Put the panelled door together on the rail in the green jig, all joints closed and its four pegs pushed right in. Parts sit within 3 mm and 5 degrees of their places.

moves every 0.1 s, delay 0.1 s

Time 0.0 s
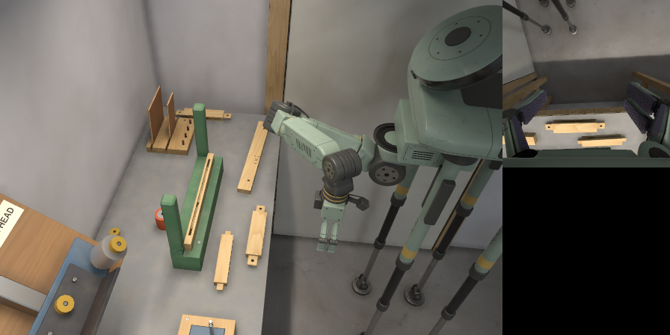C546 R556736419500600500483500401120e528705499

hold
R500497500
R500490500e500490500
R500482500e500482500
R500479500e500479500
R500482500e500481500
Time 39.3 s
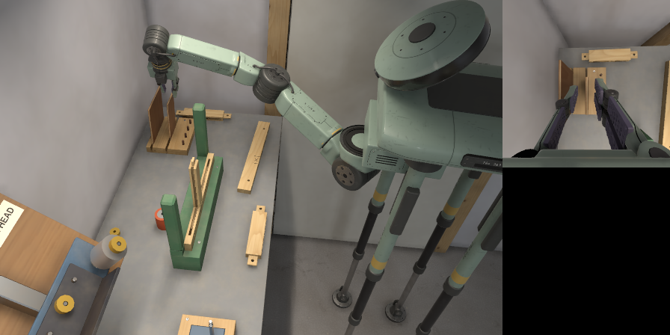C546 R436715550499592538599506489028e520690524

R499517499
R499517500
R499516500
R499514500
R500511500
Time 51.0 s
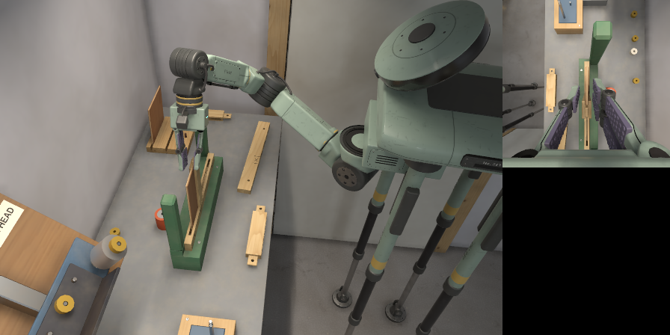C546 R466693440496593463401501512022e516690518

R497491518500499501500
R495487530
R494488539499499500500
R494492544
R496497542500499500500e516497516
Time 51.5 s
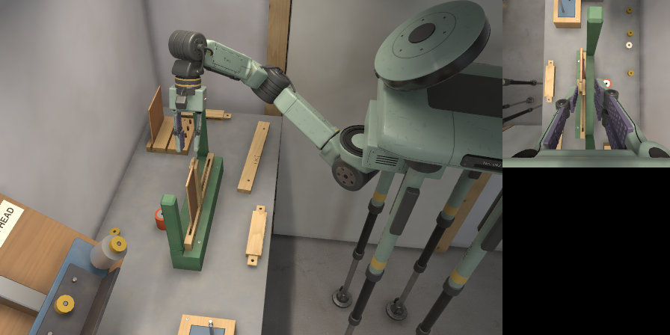C546 R464688456496592461401500510028e520690523

R497499533e517496514
R498500521500499501500
R499500509
R499501503
hold
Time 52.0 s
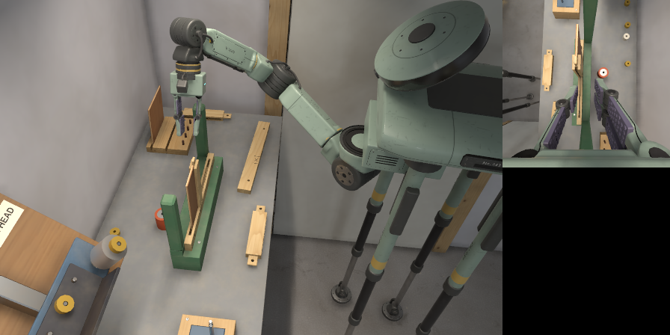C546 R463688467496592461400499509028e525689527

hold
B501500500
B509499500
B523496500
B539493499
B550491499
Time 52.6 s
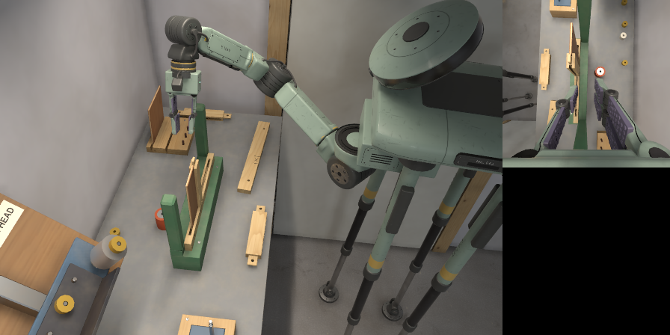C546 R457687469495592462400499509028e521689529

B552491499
B548491500
B537493500
B522496500
hold
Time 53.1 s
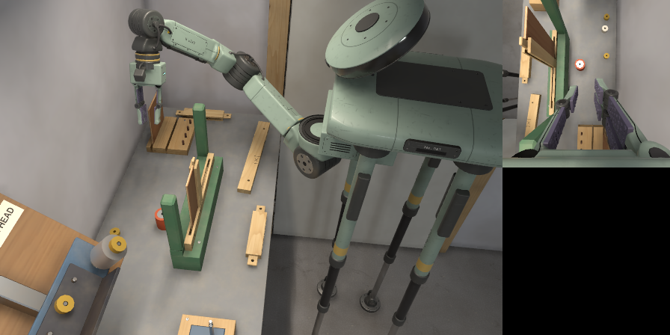C546 R434688480496592461400499509028e498689539

hold
hold
hold
hold
hold
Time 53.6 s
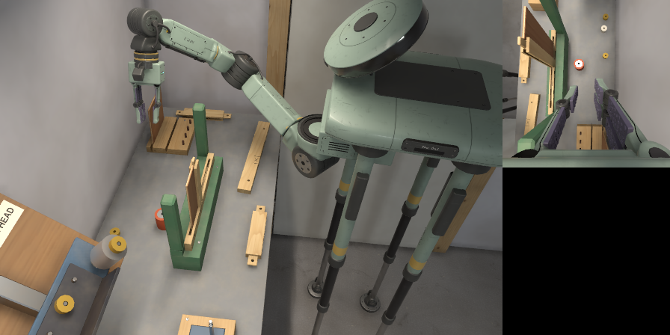C546 R434688479496592461400499509028e496689540

hold
R499501508
R498503517
R498506530e512501512
R497508539499499500500e517499515
R497511546499499501500e516504517
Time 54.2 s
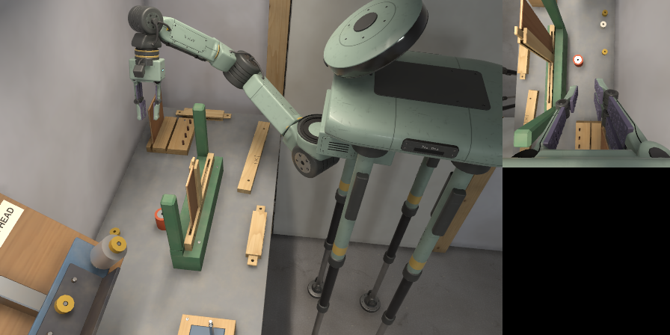C546 R433689486495592461400499509028e498689542

R496513547500499501500e517505516
R496516549500499501500e519502515
R496517549
R496518549500499501500
R495520548e511503509
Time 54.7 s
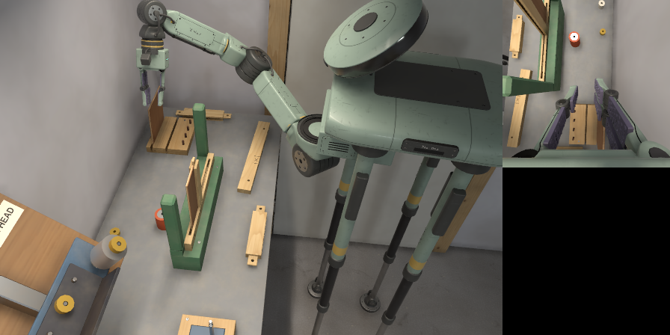C546 R431696512495591460400498507028e507692551

R494520547e511499506
R494519547501501501500e506504505
R493520546
R492521546501501501500
R490518540502502501500
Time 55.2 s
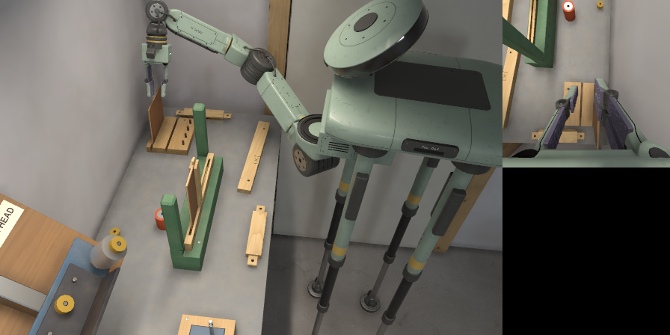C546 R428708540494591460400496507028e510696554

R489514534503503501500
R490507522
R492503512502501501500
R494500504502501501500
R497500502
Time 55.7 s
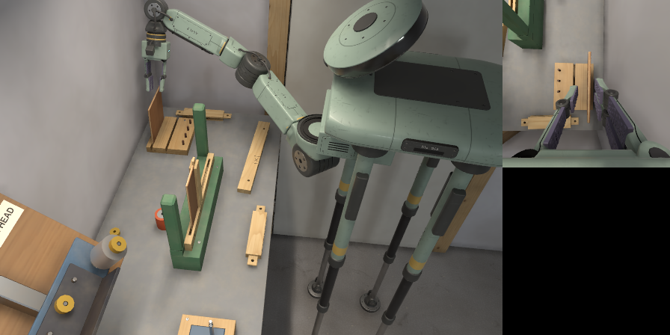C546 R423713554491592462401495510028e506696552

R499500502
R499500501
hold
hold
hold
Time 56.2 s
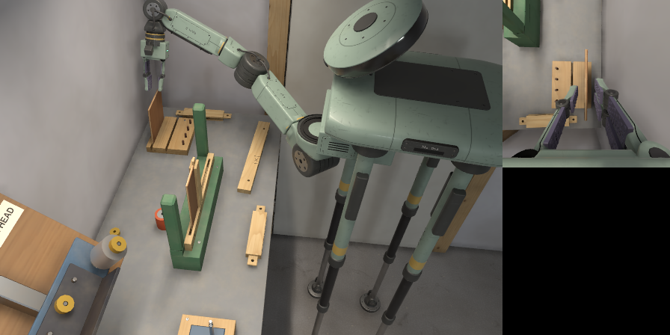C546 R422713554491593464401494511028e505696551

R500506500
R499512499
R499515500
R499516500
R499516500
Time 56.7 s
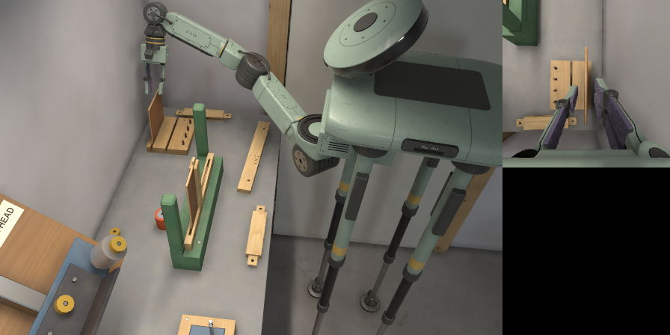C546 R422718554491593464401494511028e507698553

R499515500e504505505
R499514500e505502504
R500511500e504501504
Re502500502
R500502500
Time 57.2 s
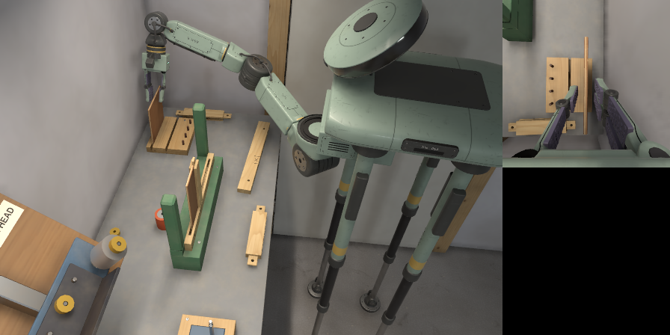C546 R422726554491593464401494511028e509701556

hold
R500500500499501500472
hold
R500500500500500500500
hold
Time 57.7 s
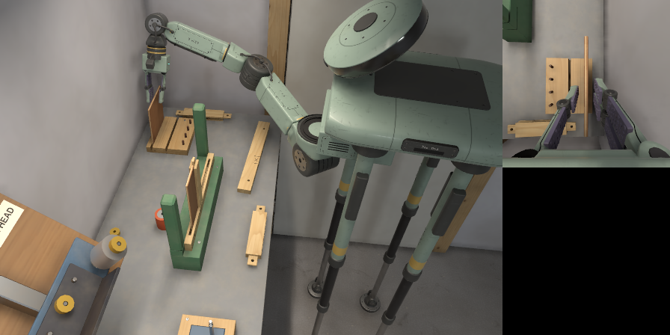C546 R422726554491592463401494511019e509701556

hold
hold
hold
hold
hold
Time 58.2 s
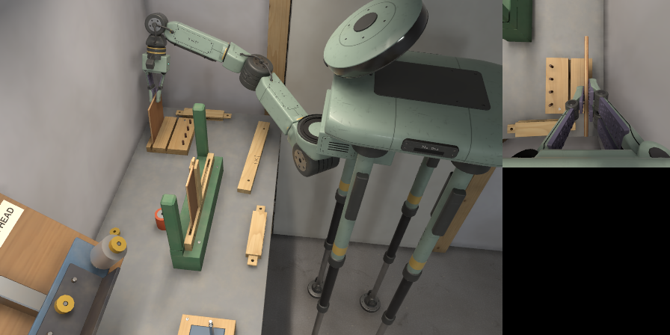C546 R422726554491592463401494511006e509701556

hold
R500493500
R500485500
R501481500
R502482498
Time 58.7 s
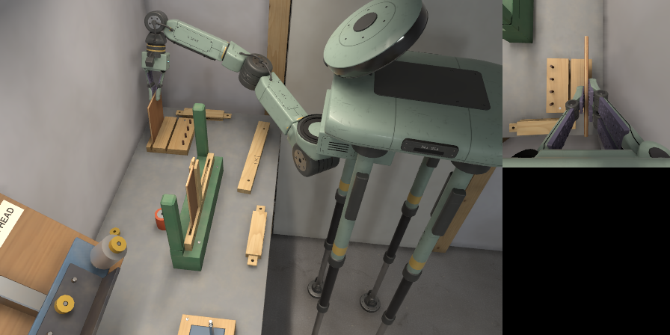C546 R422722554491592463401494511005e508698554

R505487491
R509491483
R513489473
R515486467500501500500
R515485466501501499500
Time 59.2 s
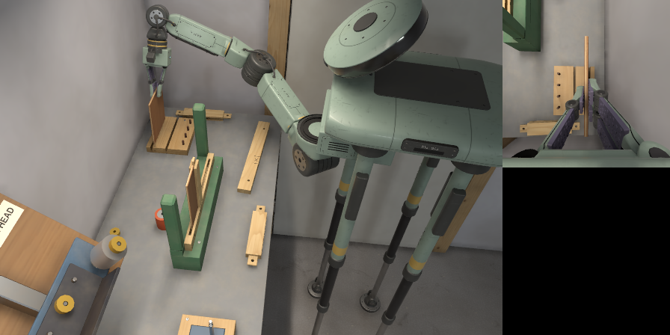C546 R426715545490593464401494511005e514696557

R514486470501501499500
R510490479
R506493486
hold
R501499498
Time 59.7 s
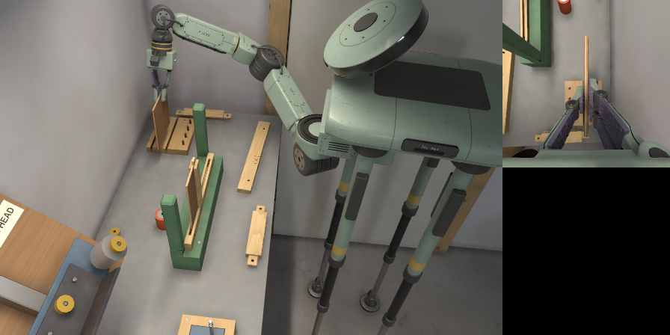C546 R431710533490593465401495513005e518693557

hold
hold
B499501500
B499506500
R500499500 B498514500
B497523500
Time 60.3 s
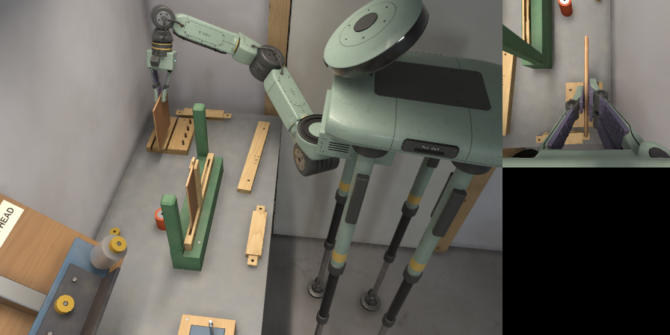C546 R432710532491593465401495513005e518693556

B497530500
B497533500
B496531500
R500500500500501500500 B497525500
B498517500
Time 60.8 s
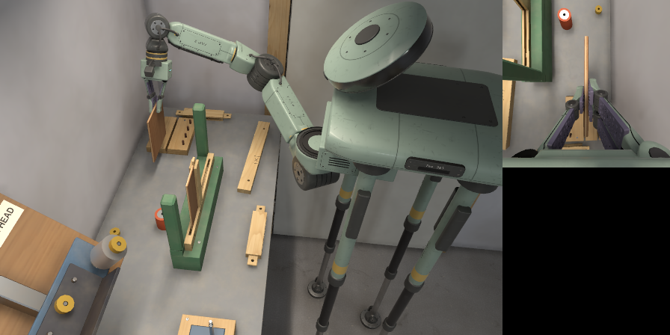C546 R430709517491593465401495513005e516693541

R500500501 B499507500
hold
hold
hold
hold
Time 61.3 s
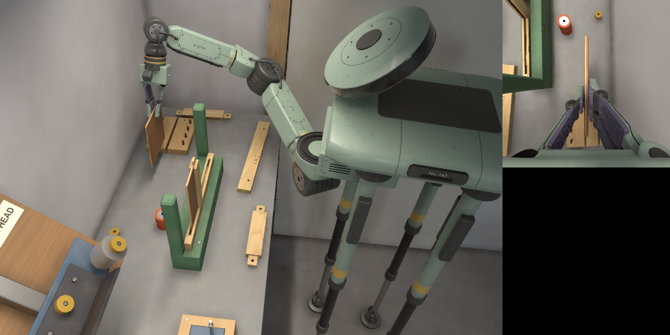C546 R430709513490593465401495514005e516693537

hold
hold
R503496493
R507492485
R513487475501501500500
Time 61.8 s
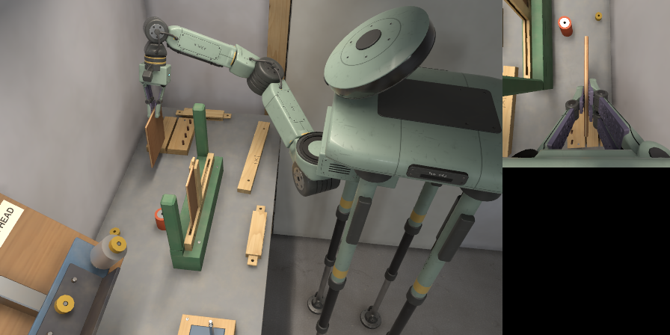C546 R430709511490593465401495514005e516693537

R518484467501502500500
R523482462501502500500
R527481460
R531483461500500499500
R535486464499499498500
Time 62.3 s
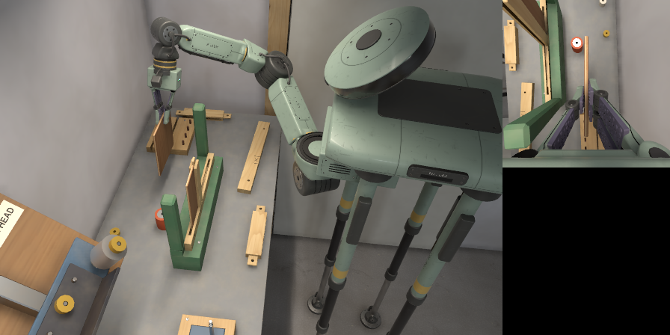C546 R442700492489594467401494516005e523687537

R540490469498498497500
R544495475497498497500e523498506
R542501483497498497500e525504509
R537505490497497498500e522508509
R525505496497498498500
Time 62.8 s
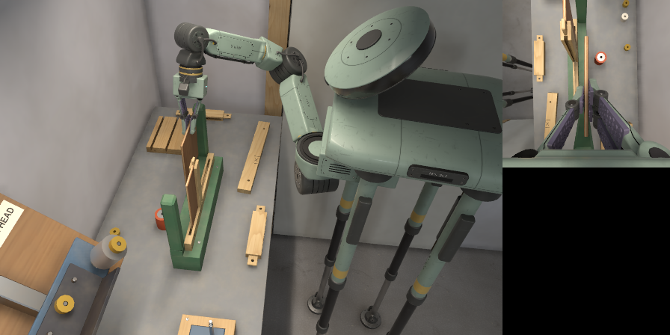C546 R465698478494593464401498513005e536686540

R514503499
R508501500499499499500
R504501500
R502500501
R501500500
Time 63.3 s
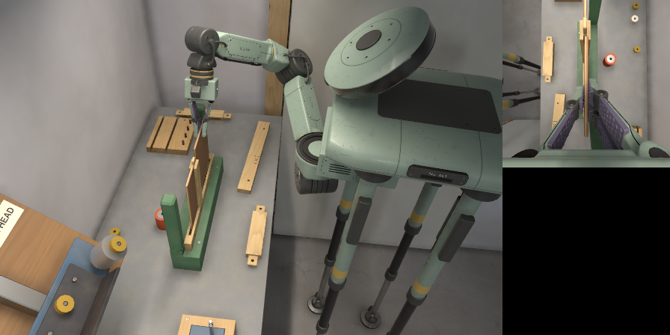C546 R470699477495593462401500512005e539688542

R501500500
hold
hold
R500502496501500499500
R499505491503500499500
R499505490
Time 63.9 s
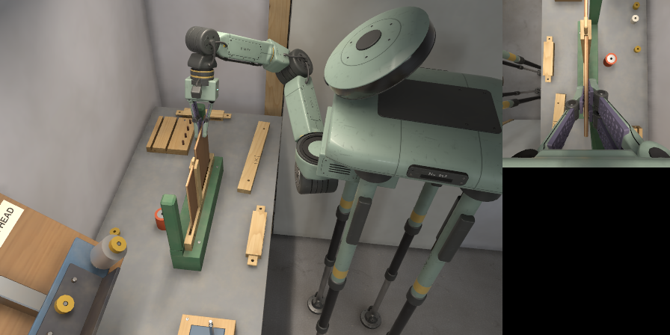C546 R470699477496593463401500512005e539687542

R499503492
R500502495498500500500
R500503496
R500504497498499500500
R500505497498499500500
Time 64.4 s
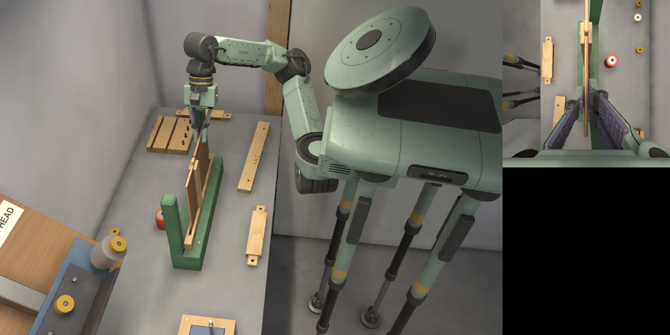C546 R470701473496593464401500512005e537687541

R500507498498500500500
R500508499
R500508500
R500508500
R500507500
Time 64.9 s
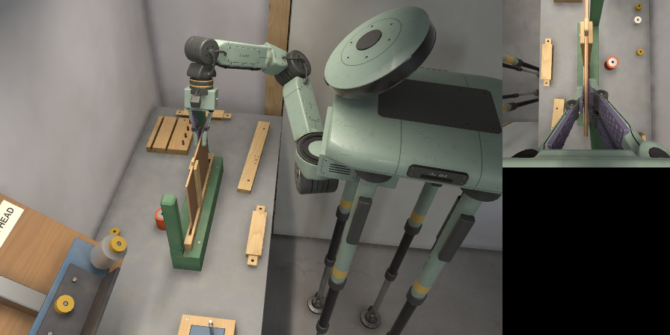C546 R470704473496592462401500512005e538690543

R500506500
hold
R500506500
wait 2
R500503500
R500501500501500499516
R500500500
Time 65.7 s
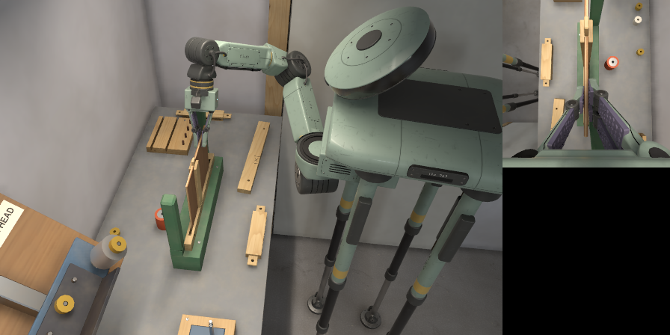C546 R470704473496592461401500512005e538690543

R500500500
hold
hold
hold
R500499500
R500494502
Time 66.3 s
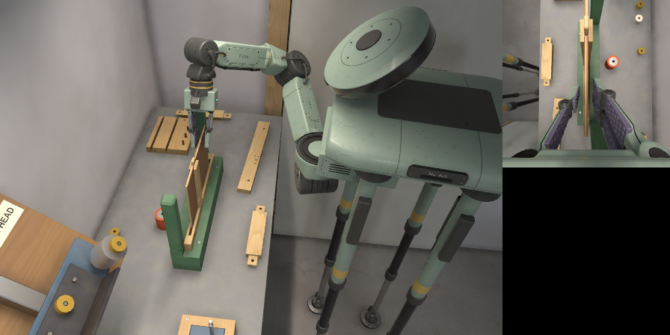C546 R470704473496593462401501512022e537689542

R501487505
R501481508
R501477510e502489495
R501481508
R501489504
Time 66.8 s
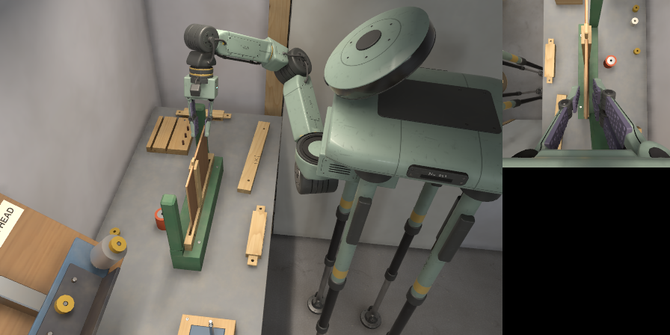C546 R470695477496593462401500512022e538686541

R500494502
R499497502
hold
R500500500
hold
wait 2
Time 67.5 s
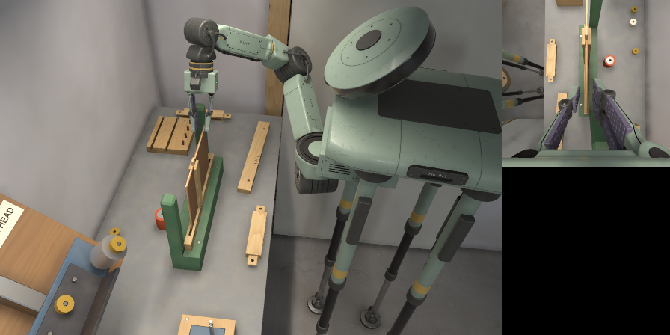C546 R470693477496593462401501512022e538685540

R508497501500501500540
R517494503500502500540
R527493507500504500540
R532494512501506499538
R533500523501511497500e540505505
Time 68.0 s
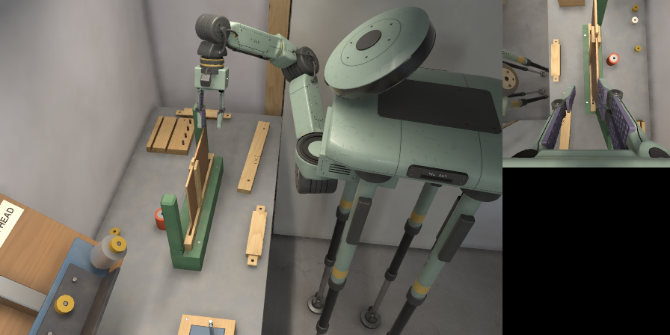C546 R480690480494593463402501517046e547685542

R530507534500515496500e545510505
R522514542500517496500e543514504
R513519545501518496500
R506522546501519496500
R502524547501519496500
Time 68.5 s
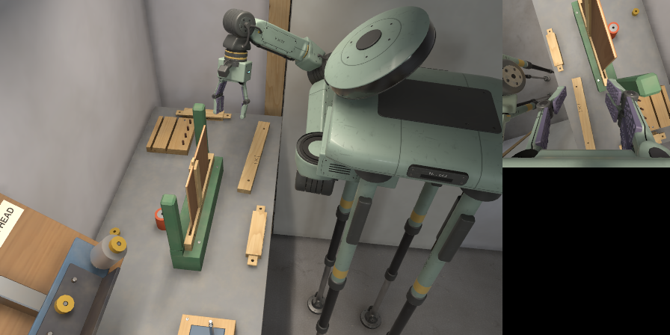C546 R490698502489593466412507548067e568693544

R499526547501518496500e526503495
R496527547502518496500e526494491
R494526546502517496500e516496494
R492528548502517496500
R489529547503517495500
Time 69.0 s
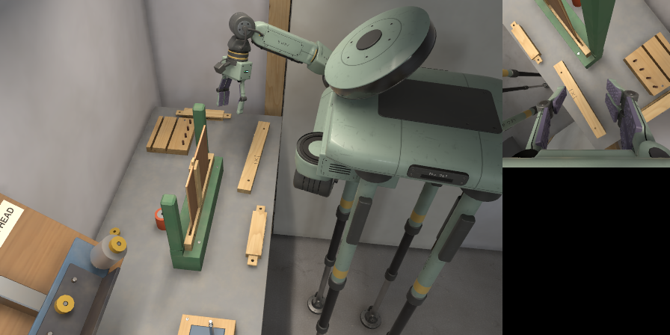C546 R488713528486595472433512573067e578694542

R488529545503517495500
R486528544503517495500
R484528544504517495500
R483529543505516495500
R481529543505517495500
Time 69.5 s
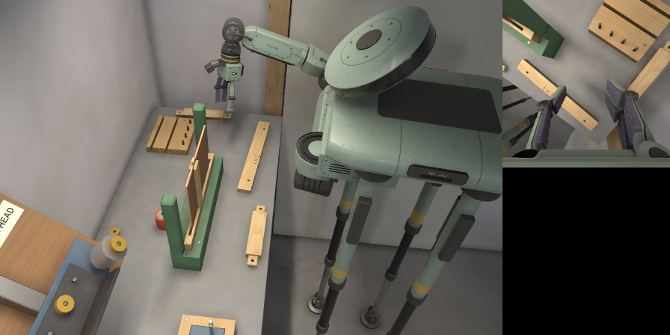C546 R481728552488597481460513591067e572696544

R479529543505517494500
R477529542506517494500
R475528538507517494500
R474527536507517495500
R474523530507515496500e467506503
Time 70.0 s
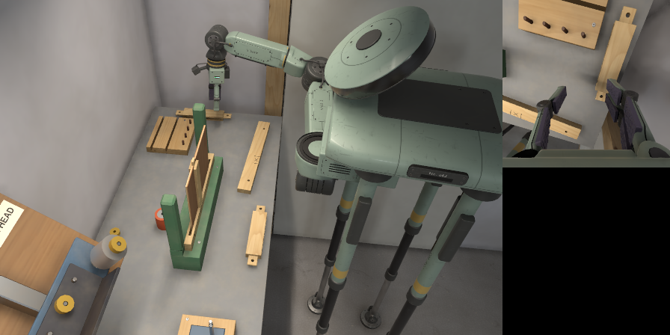C546 R471742571495599491489509599067e560697547

R476519523507513496500e468507502
R482512514505509497500
R488506507504505499500
R493502503502503500500
hold
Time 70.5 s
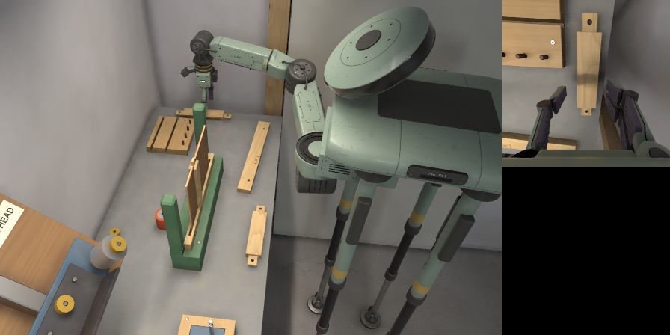C546 R462750580500600499507501600067e546700547

R498501500501501500500
hold
R499500500
hold
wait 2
R500506501
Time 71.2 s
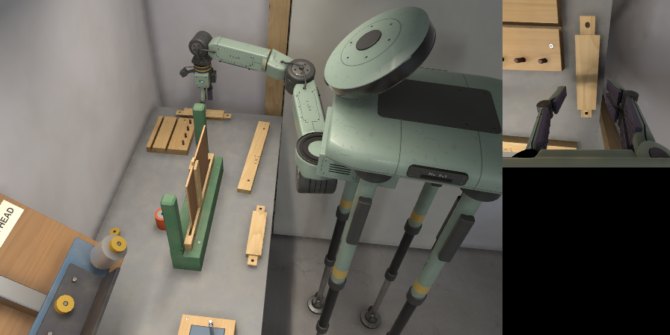C546 R462750581500600500509500600067e545700547

R499513501
R499519501
R499520501
R500516500
R501512500
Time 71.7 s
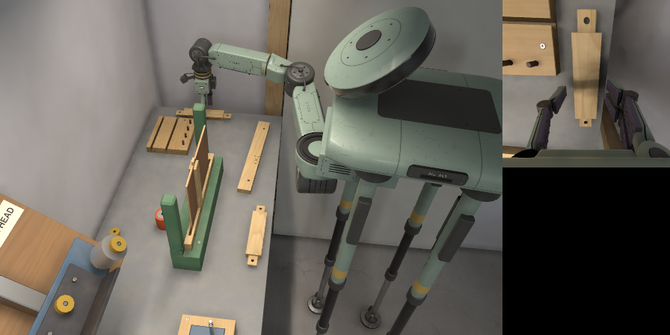C546 R461759581500600500509500600067e545704548

R500506500
R500502500
hold
R500500500500500500463
hold
hold
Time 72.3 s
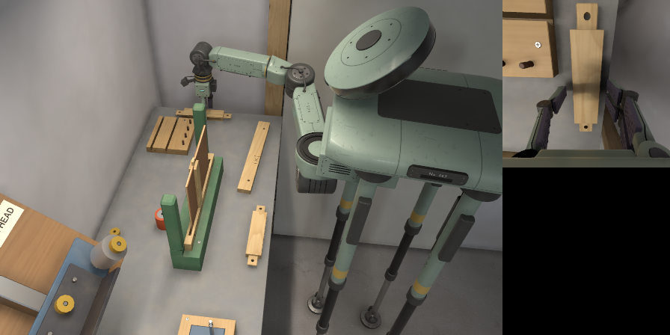C546 R461760581500600500509500600067e546705549

hold
hold
hold
hold
hold
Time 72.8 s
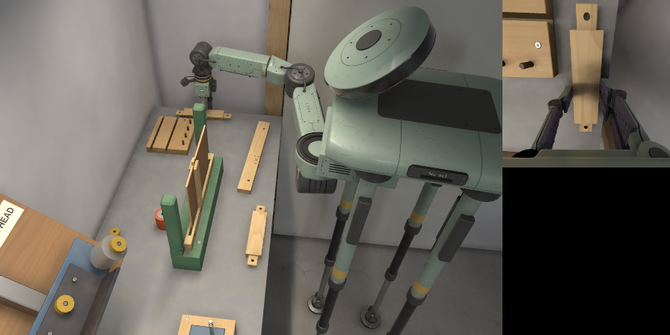C546 R461760581500600500509500600045e546705549

hold
hold
hold
hold
R500491500
